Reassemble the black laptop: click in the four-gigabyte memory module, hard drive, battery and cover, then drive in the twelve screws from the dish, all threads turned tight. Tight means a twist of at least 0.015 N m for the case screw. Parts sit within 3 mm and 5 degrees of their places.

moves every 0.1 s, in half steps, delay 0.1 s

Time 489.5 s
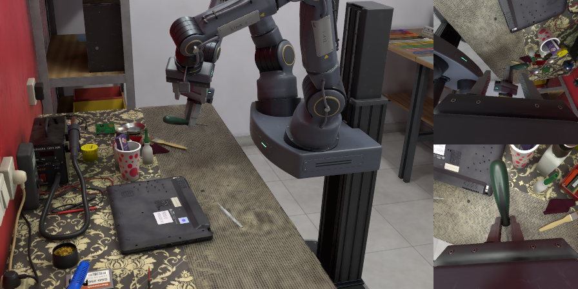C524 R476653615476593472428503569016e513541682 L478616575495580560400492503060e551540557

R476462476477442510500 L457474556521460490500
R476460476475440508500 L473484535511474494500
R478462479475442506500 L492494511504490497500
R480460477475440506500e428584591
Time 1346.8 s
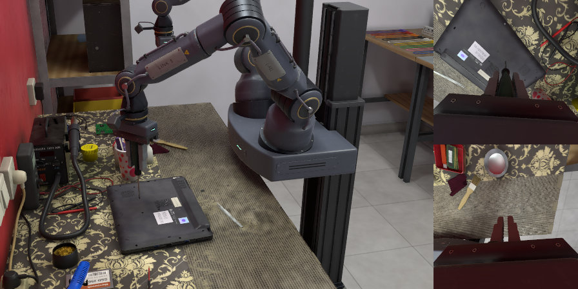C524 R452636704500600500477500597007e520538704 L449657548500600500406500533026e514557534

L533498489500398500500e519476517
L535498488500394500500e519476519
L535498488500394500500e519478517
L533498489500396500500
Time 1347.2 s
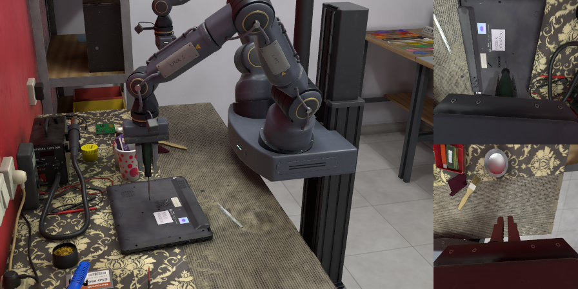C524 R452636704500600500477500597007e520538704 L456657545500600500409500458026e518552538

L533500489500402500500
L529498489500414500500
L517498493500450500500
hold
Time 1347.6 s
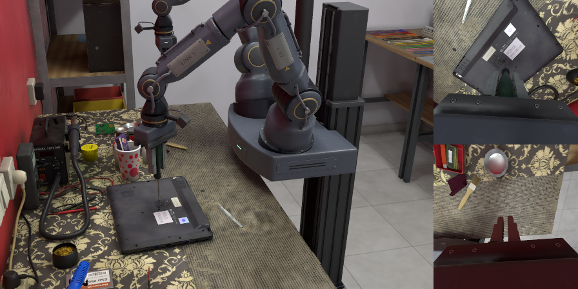C524 R452636704500600500477500597007e520538704 L461657543500600500448500414026e521549541

hold
hold
hold
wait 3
L498510502500504500500
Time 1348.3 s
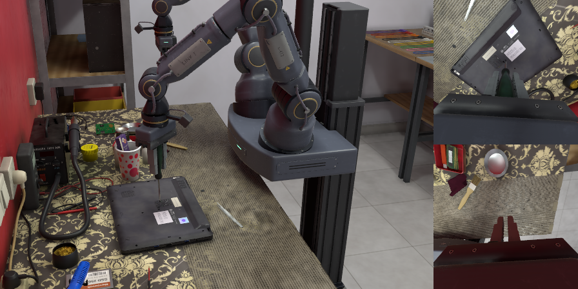C524 R452636704500600500477500597007e520538704 L461657543500600500449500414026e521549541

L496522503500508500500
L498524502500512500500
L500520502500512500500
L500518502
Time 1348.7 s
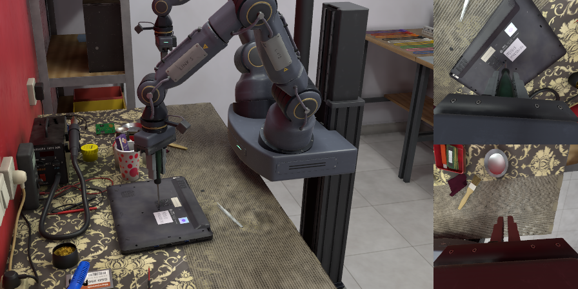C524 R452636704500600500477500597007e520538704 L460662543500600500442500418026e518551540

L500516500500508502500
L502510500500544502500
L502510500500584502500e502516475
L504510501500602500500e503518471
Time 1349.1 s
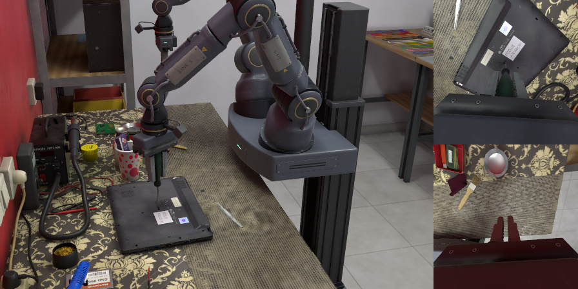C524 R452637704500600500477500597007e519538704 L460663544500600500420500440026e518552538

L504510501500608500500e503518471
L506510501500610500500
L506510499500608500500
L506510499500606500500
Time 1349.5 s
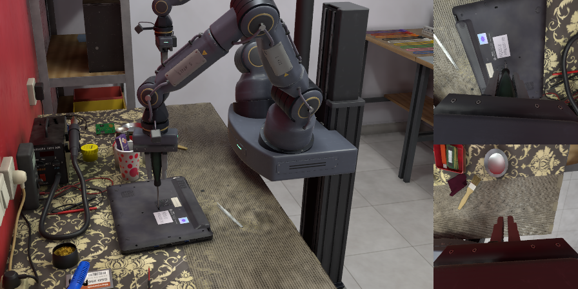C524 R452637704500600500477500597007e519538704 L460663544499600500401499515026e520554533

L506510499500608498500
L506510499500608498500e503522471
L506510497500608500500
L506510497502608500500
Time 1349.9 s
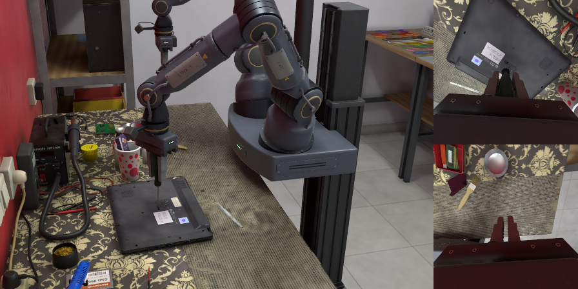C524 R452637704500600500477500597007e519538704 L460663544499600500441500581026e521558528

L506510497500608498500
L504510499500608498500
L504510497500608500500e503526471
L504510497500608500500e505528471
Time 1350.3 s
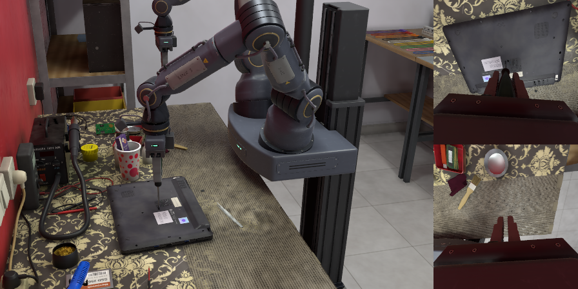C524 R452636704500600500477500597007e519538704 L460663544500600500515500599026e522561523

L506510497500610500500e504526473
L504510497500608500500
L504510497500602500500
L504510497500562500500
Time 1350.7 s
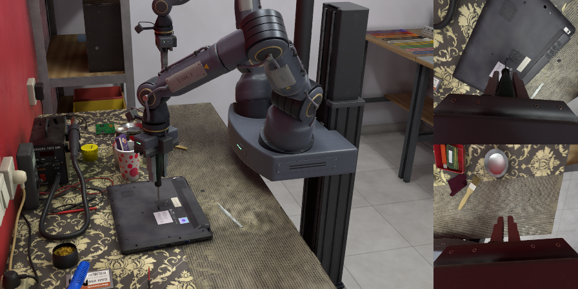C524 R452636704500600500477500597007e519538704 L461663543500600500575500566026e524564520

L504510497500524500500
hold
hold
hold
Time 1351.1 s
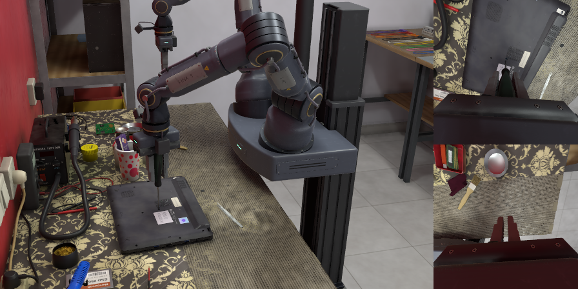C524 R452636704500600500477500597007e519538704 L461663543500600500586500551026e524566518

L504494499
L504478499
L502466500
L502466500
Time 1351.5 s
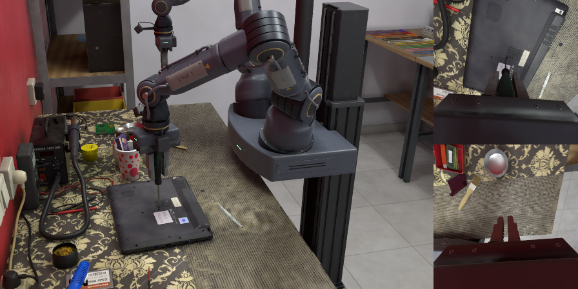C524 R452636704500600500477500597007e520538704 L461660543500600500586500551026e525565519

L502480500
hold
hold
hold
R497494460491482506537 L501462506
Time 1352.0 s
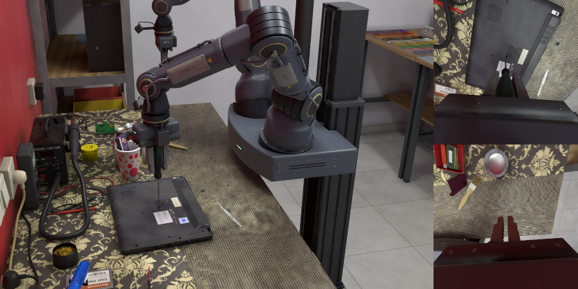C524 R452636704500600500477500597007e520538704 L461657543500600500586500551026e527562520

R490490416482464511500 L500424510e521476515
R490488392476452516500 L499402516500492498500
R489488384474448516500 L497408521499480494500
R489486382474448516500 L497438529496460488500
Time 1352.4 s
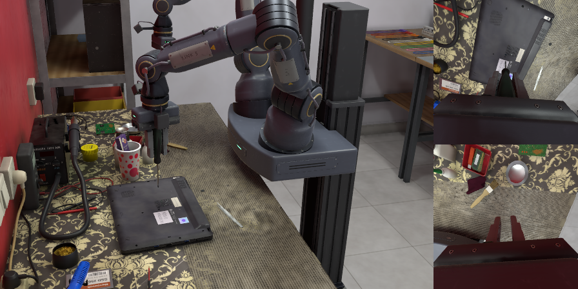C524 R450635686493599486451509587033e521538704 L460641545501600500584499555026e530556525

R489484382472448517500 L497476533495442483500
R489484382472448517500 L498492535495434481500
R491484382472446517500 L496494535493432481500
R492484380472446517500 L498494537493430481500e452514516
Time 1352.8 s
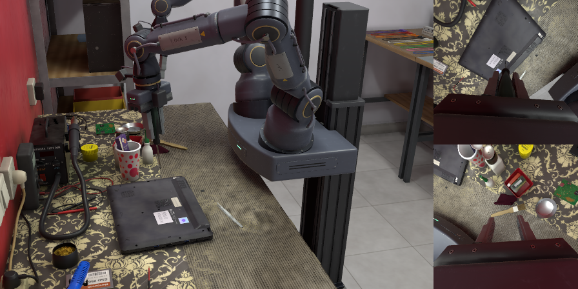C524 R447631660492593464420516558044e515538702 L459635553514599499553493585026e521556530

R491484384472448517500 L498496537495432481500
R494482379472446517500 L498494537495432481500
R495482385472448517500 L496494537495434481500
R495482383472448517500 L497492541495432481500
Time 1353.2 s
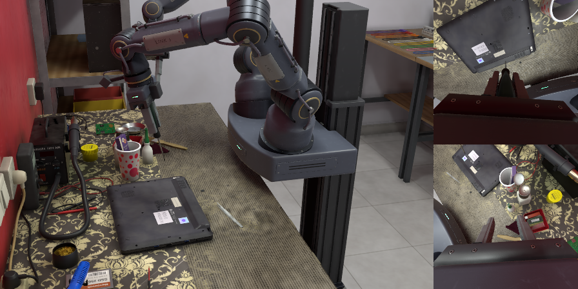C524 R445629638498585447404514525044e507539698 L458635559526597504511493599026e515558532

R494484388472448515500 L495494543497430482500
R496486405476456512500 L491494544504432485500
R499488421480464511500 L490492550510430486500e491508497
R501492455489480508500 L488492553514432488500e501506492
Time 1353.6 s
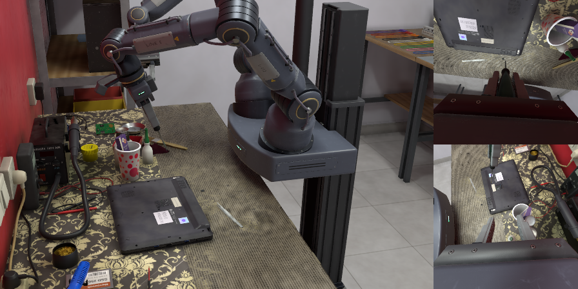C524 R444625612514573433402503483044e490545691 L456633570533592521454496589026e509560535

L486492553516432489500e509500490
L484492553519430491500e517494491
L484492553519432493500e523490492
L482492552517434493500e525488494
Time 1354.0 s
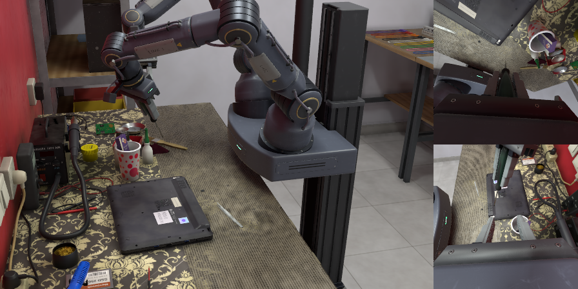C524 R444625608516571431403500477044e489545691 L453632581523585547416493553026e513558534

L482490552517430491500
L482490550519432491500
L482490548519434493500
L482492539515442493500
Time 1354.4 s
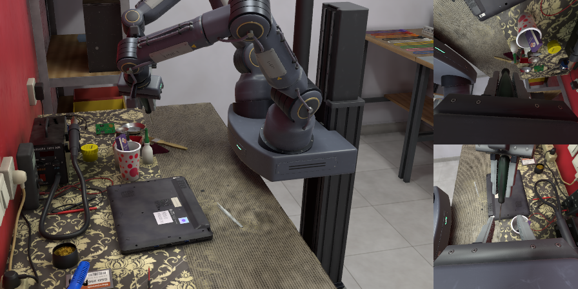C524 R444625609516571431403500477044e489545691 L449630592499577564400495504026e519554534

L487494531511454494500
L495496517506476497500
L499498506502492500500
R502498500
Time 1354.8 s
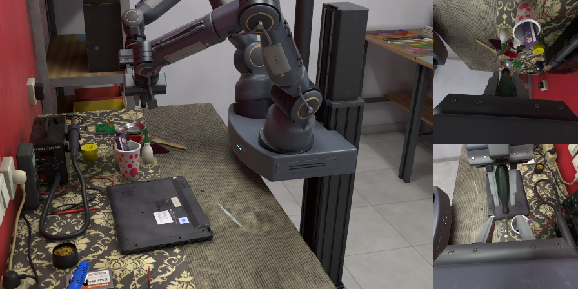C524 R444625609516571431403500477044e489545691 L446629598484572567403500477026e522552535

hold
L502498502500500500500
hold
R502498502
R503498504
hold
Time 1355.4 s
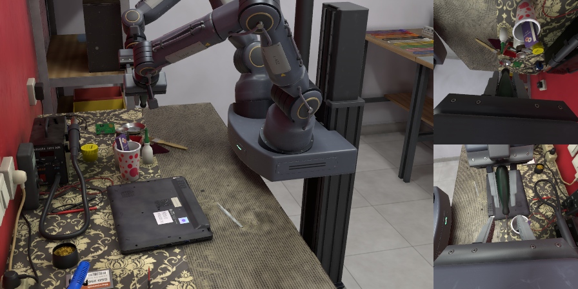C524 R444625608516571431403500477044e489545691 L446630598484572567403500477026e522552535

hold
hold
R504512487
R506524475
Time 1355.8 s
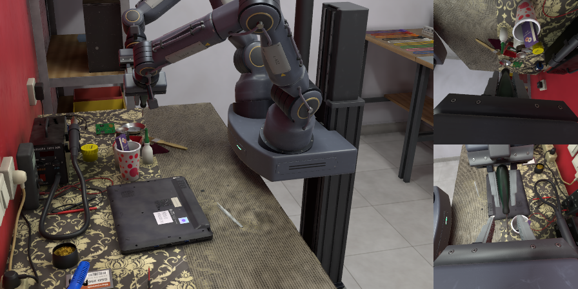C524 R444625608516571431403500478044e488545690 L446630598484572567403500477026e522552535

R509530470
R509528470
R509528470
R508524474
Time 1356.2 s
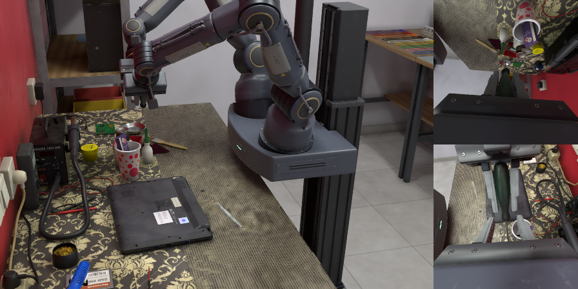C524 R445632601516571431403500477044e484548687 L446630598484572567403500477026e522552535

R506514487
R503504495
hold
R502498502500500498500
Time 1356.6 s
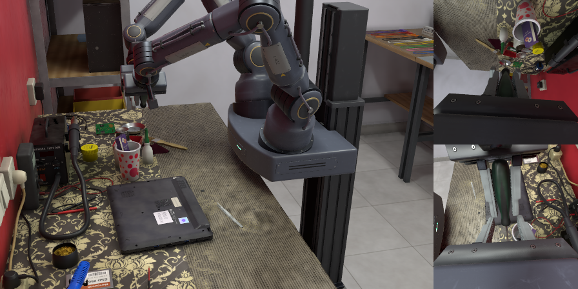C524 R446634599516571431403500477044e482548686 L446630598484572567403500477026e522552535

hold
L502498500
R500498500500500500460
R502498500500500500460
R502500502500500502460
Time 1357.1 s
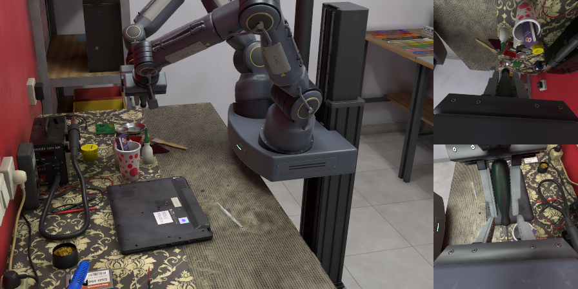C524 R446634599517571431403501477044e482549685 L446630597484572567403500477026e522552535

hold
R502498502500500500470
hold
hold
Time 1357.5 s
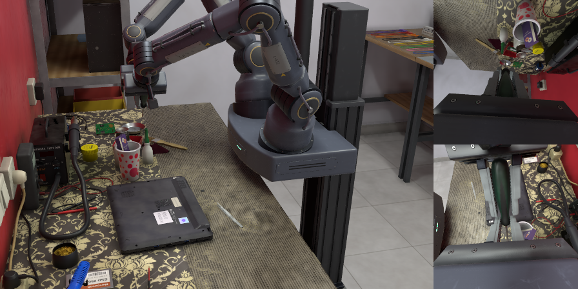C524 R446634599516571431403501478016e482549686 L446629598484572567403500477026e522552535

hold
hold
hold
L502500502500500502524
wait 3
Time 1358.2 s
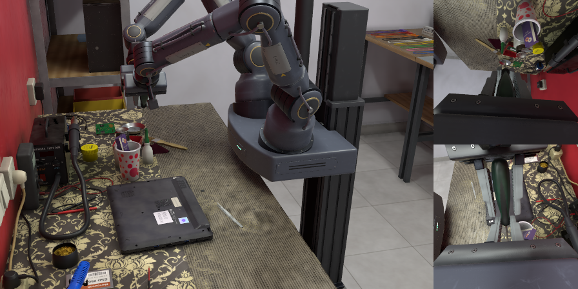C524 R446634599516571432403501477016e482548685 L446630597483572567403500477048e522552535

R500498500498500500500
hold
L506484489
L510458464
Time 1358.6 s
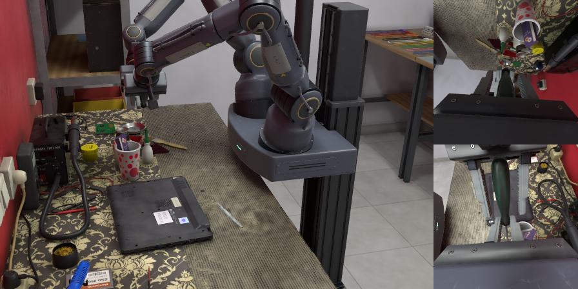C524 R446634599516571431403500477016e482549686 L446629597484572567403500477050e523552535

L517438442498500500500
L523432431498504500500
R502498502 L534446421492514503500
L548472413485532509500
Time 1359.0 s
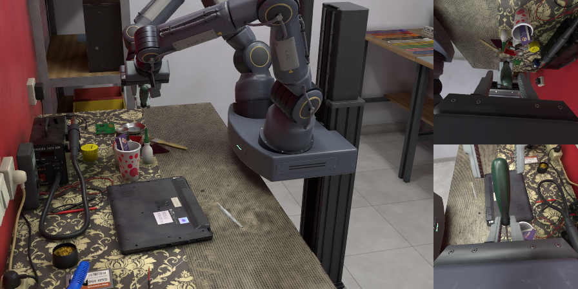C524 R446634599516571431403500477016e482549686 L451616582485574566402498481050e534547536

L561502413478546514500
L567524412472556517500e520502489
L570534411470562517500
L570538411468564517500
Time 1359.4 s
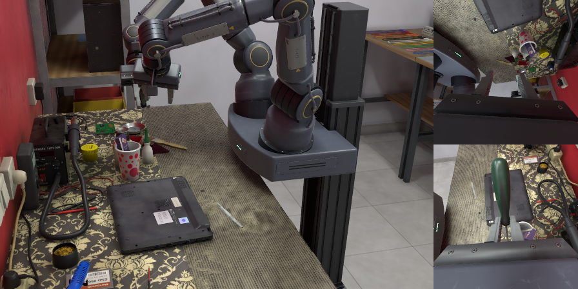C524 R446634599516571431403500477016e482549686 L463618565498583556402487515050e538546535

L569538416468562517500
L568536412468562517500
L566536410468562517500
L566536410468562517500
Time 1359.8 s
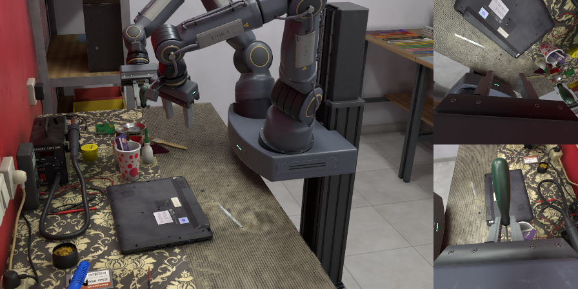C524 R446634599516571431403500477016e482549686 L479627543507595532426484565050e547544537

L565534412470562517500
L564534410468562517500
L556530422472556515500
L548524433476548514500
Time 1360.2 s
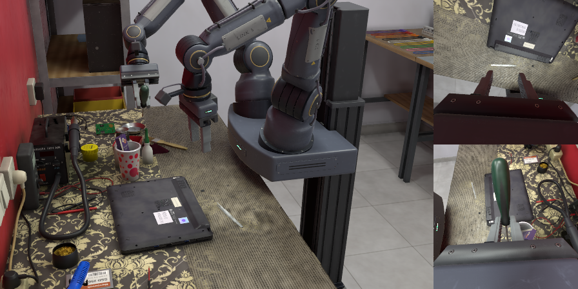C524 R446634599516571431403500477016e482549686 L492634525504600508463494593050e555540544

L533516454483532509500
L515504481492514503500
hold
hold
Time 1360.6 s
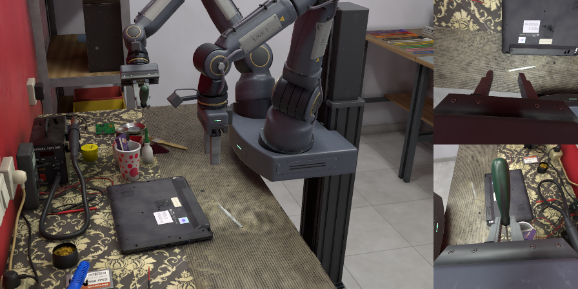C524 R446634599516571431403500477016e482549686 L496636518500600500477500597050e558539547

hold
hold
hold
L501500504
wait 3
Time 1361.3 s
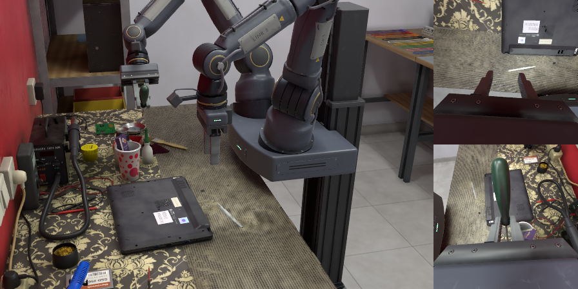C524 R446634599516571431403500477016e482549686 L495637519500600500477500597050e558539547

B495500500
B483499500
B468497501
B458496501
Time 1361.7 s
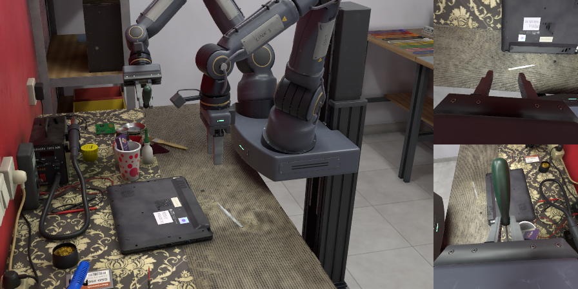C524 R452634601517571431403501477016e489548688 L502637521501600500477500597050e564539549

B458496501
B469498501
hold
hold
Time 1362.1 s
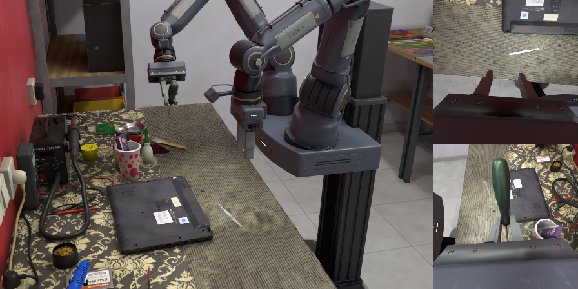C524 R466634605516571431403500477016e500549691 L516636525500600500476500597050e576539553

hold
hold
hold
hold
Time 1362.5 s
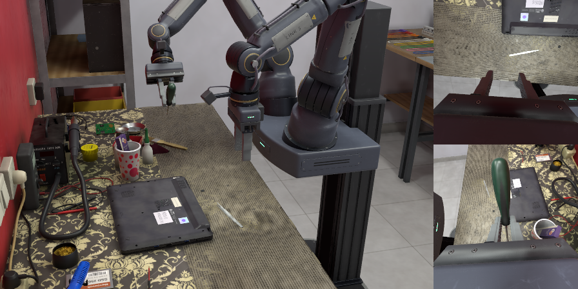C524 R464634605517571431403500477016e500549691 L514637524500600500476500597050e576539553

hold
hold
R510514509510524498500
R519528517519548495500
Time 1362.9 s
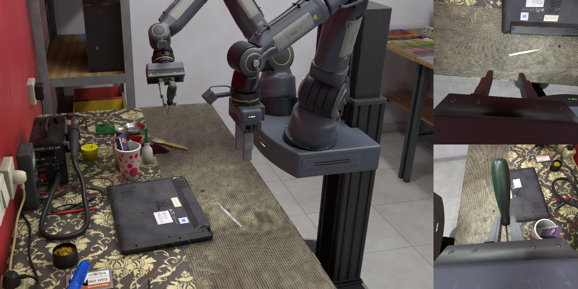C524 R464635605515571431402501479016e500549691 L515637524500600500476500597050e577539553

R526536522525560494500
R525538526529564493500
R527540526529566493500
R527538526527566493500
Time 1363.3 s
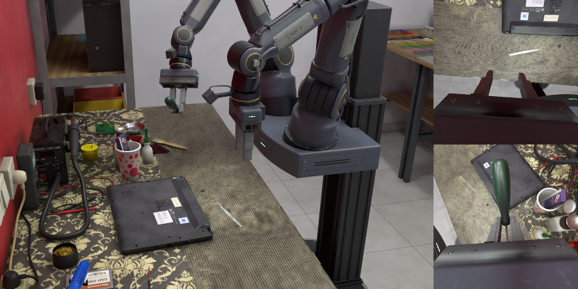C524 R470644610488585448405505531016e515540683 L515637525500600500476500597050e577539552

R529538528527566491500e568480412
R531538529526568488500e571490401
R533538529521570482500
R535538529517570479500
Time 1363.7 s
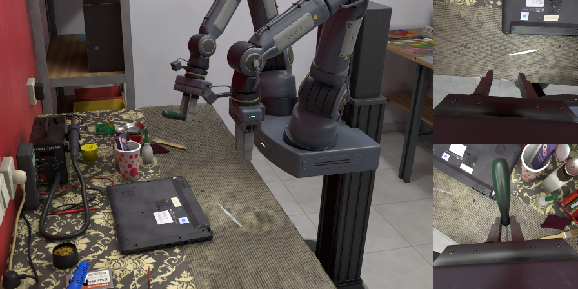C524 R476653616477594474433504574016e529538663 L515637524500600500476500597050e576539552

R537538526512568476500
R541538526512570472500
R541538526510568472500
R540540524510566474500
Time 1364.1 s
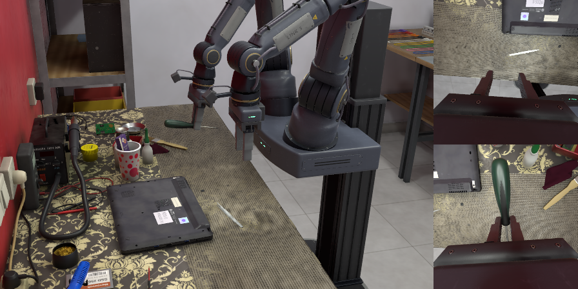C524 R484661621488599493479504598016e535542648 L515637524500600500476500597050e576539552

R536564520508556476500
R527588516507544483500
R514598510502524489500
R507590505499508496500
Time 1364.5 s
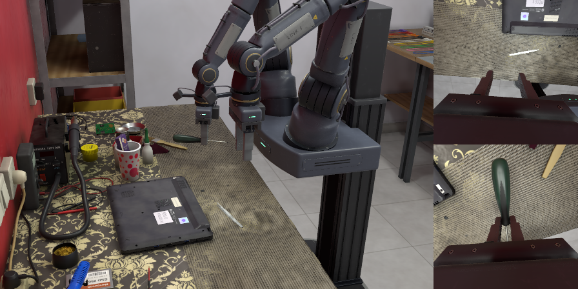C524 R490678624500600500512500599016e526551635 L515637524500600500476500597050e576539552

R503568504
R502540502
R500526500
R500520500
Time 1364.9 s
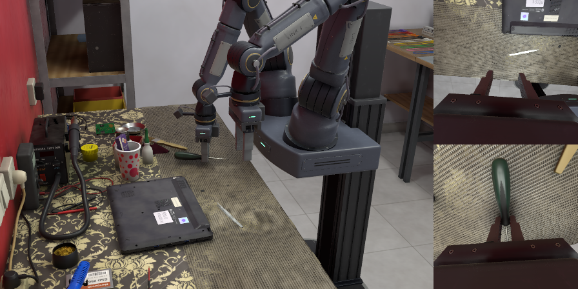C524 R490690624501600500512500599016e517558632 L515637524500600500476500597050e577539553

R500512502
hold
hold
R502500502500500500524
hold
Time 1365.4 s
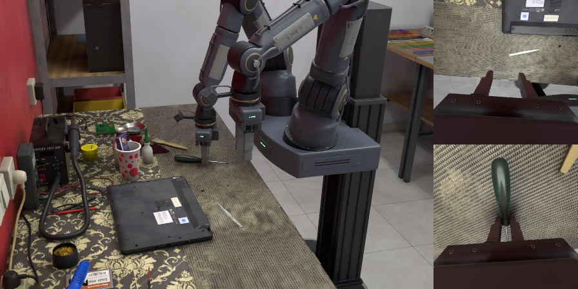C524 R490691624500600500512500599016e516559631 L515637524500600500476500597050e577539553

hold
hold
hold
hold
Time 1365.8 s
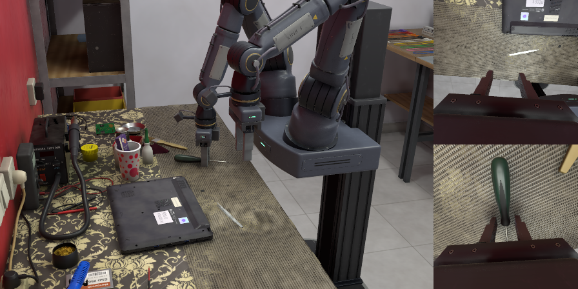C524 R490692624500600500512500599040e516559631 L515637524500600500476500597050e577539553

R500482502
R500450502
R500420502e566452521
R502402502e578446532
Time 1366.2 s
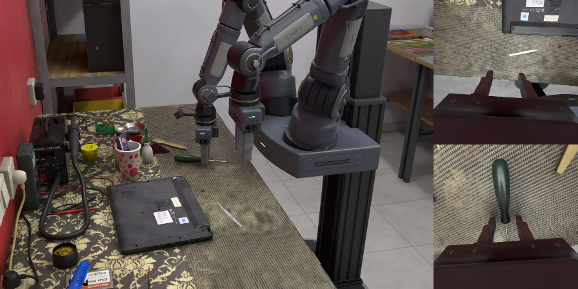C524 R490684624500600500512500599040e524553634 L515637524500600500476500597050e577539553

R502398502e574450541
R500396502
R500396502
R500396502
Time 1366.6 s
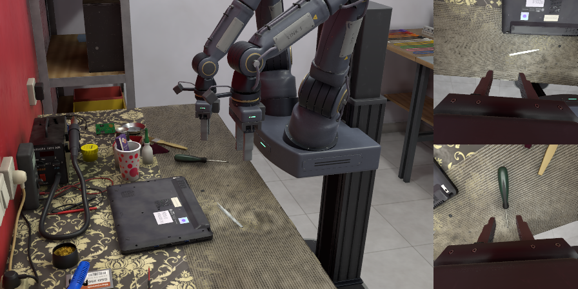C524 R490662624500600500512500599040e539543644 L515637524500600500476500597050e576539552

R501404504
R501416504
R500442502
R500474502
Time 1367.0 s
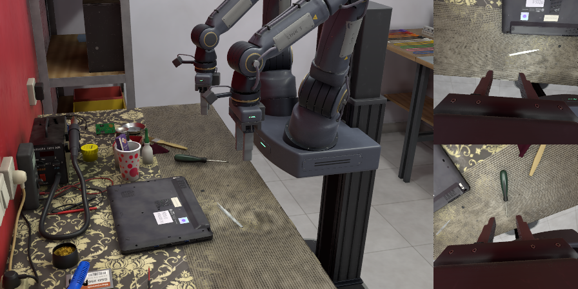C524 R490643624500600500512500599040e546538654 L515637524500600500476500597050e576539552

hold
hold
hold
hold
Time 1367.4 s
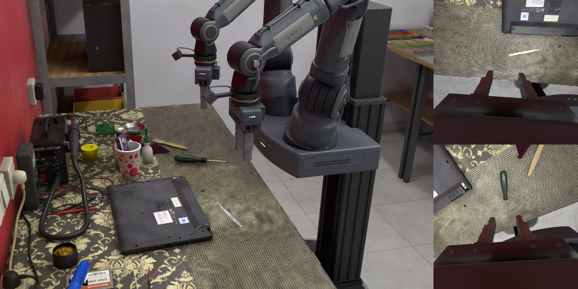C524 R490642624500600500512500599040e546538655 L515637524500600500476500597050e576539552

hold
hold
hold
hold
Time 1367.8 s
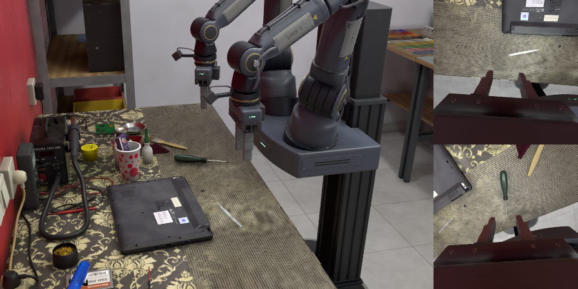C524 R490642624500600500512500599040e546538654 L515637524500600500476500597050e576539552

hold
hold
hold
hold
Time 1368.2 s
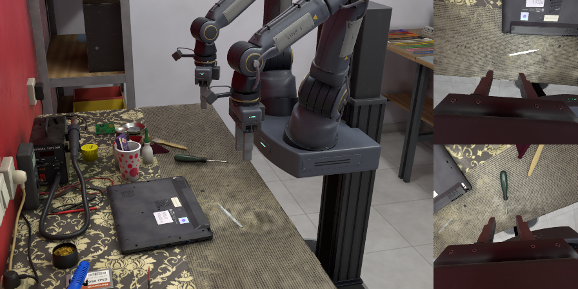C524 R490642624500600500512500599040e546538654 L515637524500600500476500597050e576539552

done
